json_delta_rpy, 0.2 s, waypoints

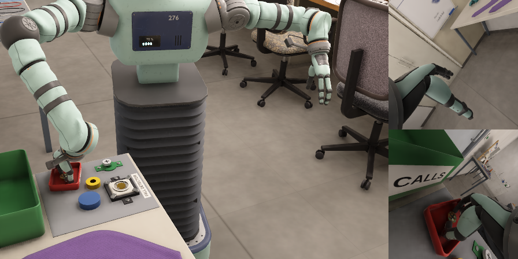R 439 -310 4, 0 0 -100, -90 -44 0, 15, tips 15 20 91, 15 57 91, 5 38 53. L 381 411 180, 0 0 -100, -100 0 0, 81, tips 13 10 103, 18 -89 104, 3 -89 105. Base. Camera 1423 -189 718, -84 20 -51, 21 98 4

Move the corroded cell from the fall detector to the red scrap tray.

{"right": {"position": {"x": -0.5, "y": 2.4, "z": 18.9}, "rotation": {"roll": 0.1, "pitch": -0.2, "yaw": 0.3}, "grip": 0.23, "thumb": {"thumb_x": -0.5, "thumb_y": -1.7, "thumb_z": 0.0}, "index": {"index_x": -1.0, "index_y": 2.7, "index_z": -0.2}, "middle": {"middle_x": 0.0, "middle_y": -0.5, "middle_z": 1.9}}, "left": {"position": {"x": -0.1, "y": 0.3, "z": 0.1}, "rotation": {"roll": 0.0, "pitch": -0.1, "yaw": 0.0}}, "base": {"forward": 0.0, "left": 0.2, "turn_left": 0.0}}
